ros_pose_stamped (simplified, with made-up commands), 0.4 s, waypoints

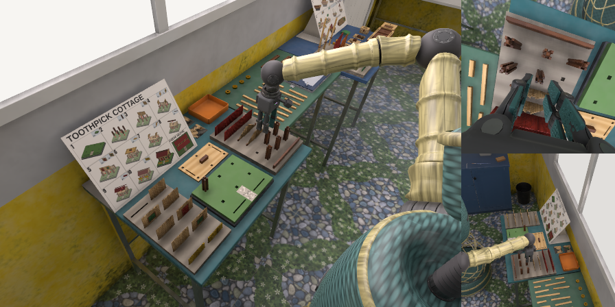R 684 -403 115, 0 0 -100, -9 100 0, 32. Camera 193 370 890, 45 -52 -72, -74 -68 3
pose: {position: {x: 0.6839, y: -0.4035, z: 0.1147}, orientation: {x: 0.045, y: -0.999, z: -0.001, w: 0.001}}
gripper: {position: 0.0324}

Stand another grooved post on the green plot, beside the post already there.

pose: {position: {x: 0.6842, y: -0.4046, z: 0.0778}, orientation: {x: 0.045, y: -0.999, z: -0.001, w: 0.001}}
